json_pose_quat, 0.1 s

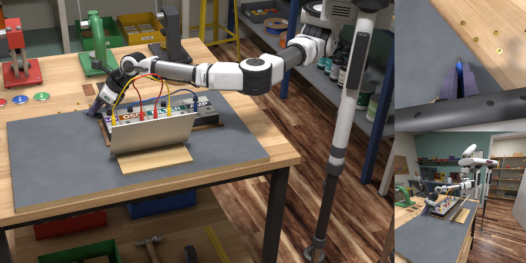R 876 369 35, 63 12 -77, 20 -98 1, 12. Base. Camera 131 1635 909, 25 -80 -55, -95 -31 2
{"arm": {"position": [0.876, 0.369, 0.035], "rotation": [0.030, -0.935, -0.097, -0.339], "gripper": 0.012}, "base": [0.000, 0.000, 0.000]}

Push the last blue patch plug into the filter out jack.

{"arm": {"gripper": 0.000}}
